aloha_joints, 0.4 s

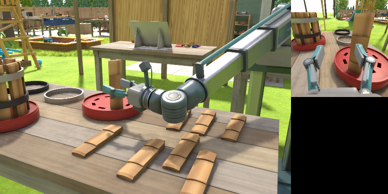R joints 20 75 201 213 84 84 103, 792 -511 138, -22 -97 8, -97 23 4, 66. Torso joints 634. Base. Camera 1483 -70 372, -86 -41 -32, -43 90 0
[0.351, 1.311, 0.201, 0.213, 1.458, 1.472, 1.799, 0.69, 0.634, 0.000, 0.000, 0.000]

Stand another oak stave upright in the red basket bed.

[0.379, 1.267, 0.176, 0.188, 1.278, 1.124, 1.874, 0.69, 0.634, 0.000, 0.000, 0.000]
